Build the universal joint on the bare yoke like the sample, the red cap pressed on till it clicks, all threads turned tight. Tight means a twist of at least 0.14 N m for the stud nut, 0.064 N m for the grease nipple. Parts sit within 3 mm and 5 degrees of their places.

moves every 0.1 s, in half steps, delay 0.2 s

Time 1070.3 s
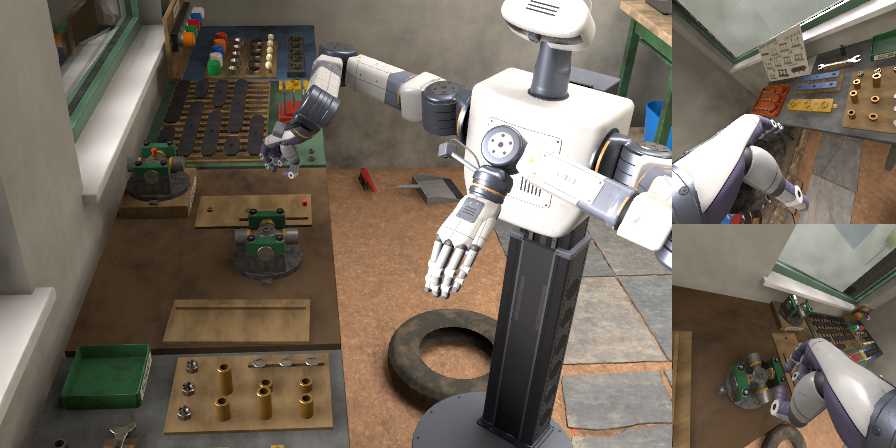C532 R466701629499600500425499566012t517528607i518566608m506544574r490540566l478539560e496659694 L547683507499600500566501575096t515512623i521394624m504394625r487393622l472396602e627647476

hold
hold
hold
hold
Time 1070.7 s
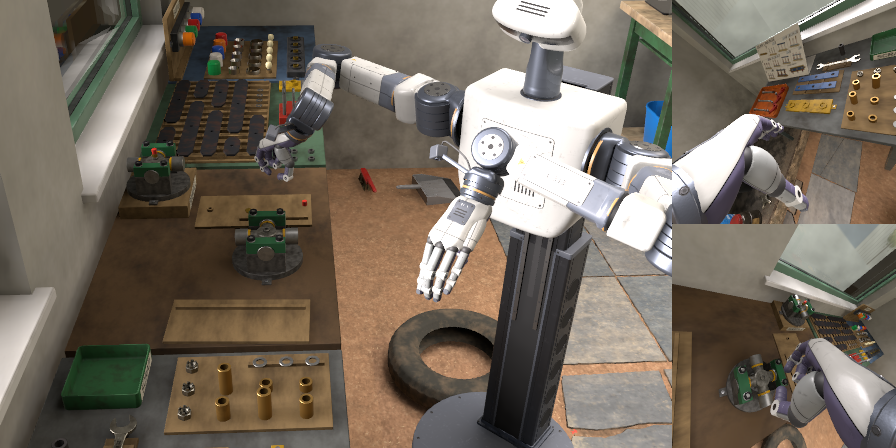C532 R463703628500600500425500566012t517528607i518566608m506544574r490540566l478539560e495659693 L543684507500600500566499575096t515512623i521394624m504394625r487393622l472396602e627647476

hold
hold
hold
hold
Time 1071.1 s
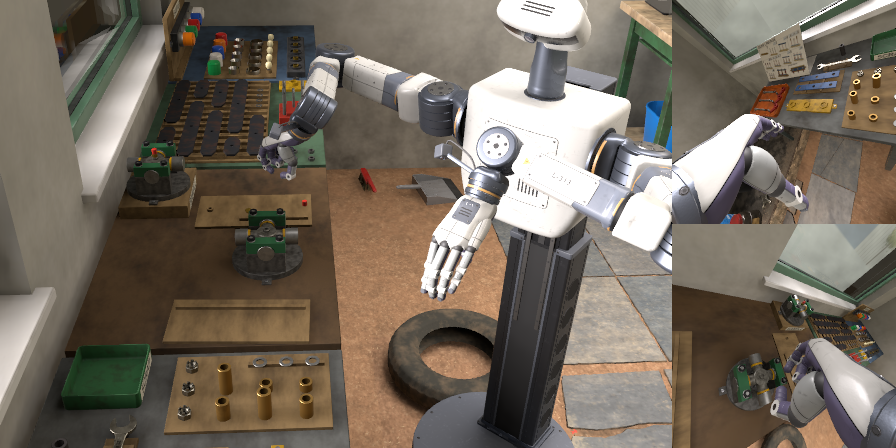C532 R464703628500600500425500566012t517528607i518566608m506544574r490540566l478539560e495659693 L544684507500600500566500575096t515512623i521394624m504394625r487393622l472396602e627647476

R502506500e500506500 L502506500e500506500
R498520500e500518500 L498518500e500518500
R498532500e500534500 L498534500e500534500
R498544500e500542500 L498544500e500544500
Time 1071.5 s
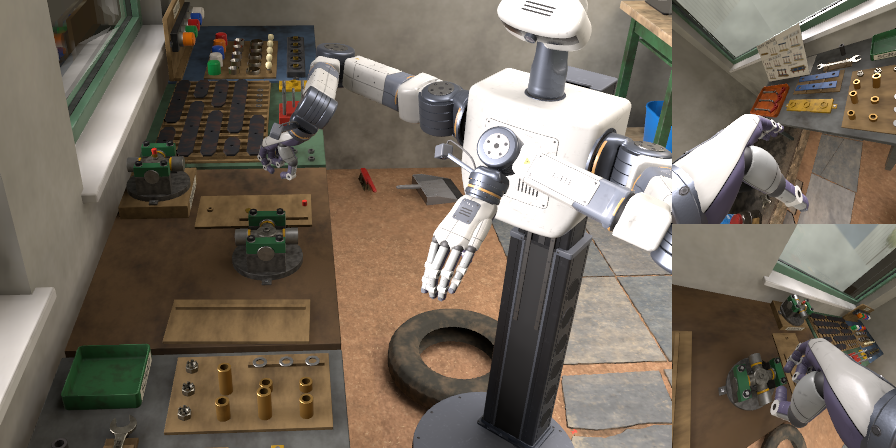C532 R464703628500600500425500566012t517528607i518566608m506544574r490540566l478539560e495659693 L545684507500600500566500575096t515512623i521394624m504394625r487393622l472396602e627648476

R500554500e500546500 L500554500e500550500
R500554500e500546500 L500554500e500550500
R500550500e500546500 L500550500e500548500
R500548500e500546500 L500548500e500548500
